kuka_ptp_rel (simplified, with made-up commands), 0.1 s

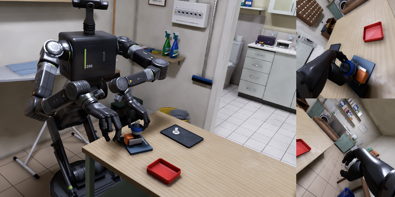R joints 45 30 -16 93 34 -64 -4, 647 -279 1026, 45 -4 -89, 85 31 42, 22, tips 15 28 124, 24 65 125, 6 65 125, -10 40 66, -21 39 60. L joints 82 5 -94 90 51 -108 126, 470 -9 907, 0 -1 -100, -72 -69 1, 51, tips 15 -15 124, 25 -81 125, 7 -81 125, -10 -41 58, -21 -40 53. Torso joints 309. Base. Camera 1329 -766 1541, -67 63 -39, 66 75 9

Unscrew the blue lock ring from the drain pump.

R: PTP_REL {A1 -0.09, A2 -0.02, A3 -0.02, A4 0.02, A5 -0.06, A6 0.06, A7 0.02}
L: PTP_REL {A1 0.33, A2 -2.55, A3 -0.30, A4 -6.05, A5 5.17, A6 -2.16, A7 7.64}
L: GRIP(37.2)
L: SET_thumb({thumb_x 1.0, thumb_y 6.4, thumb_z 1.9})
L: SET_index({index_x 0.9, index_y -3.1, index_z 1.0})
L: SET_middle({middle_x 0.1, middle_y -3.1, middle_z 1.0})
L: SET_ring({ring_x 0.1, ring_y 0.4, ring_z 2.6})
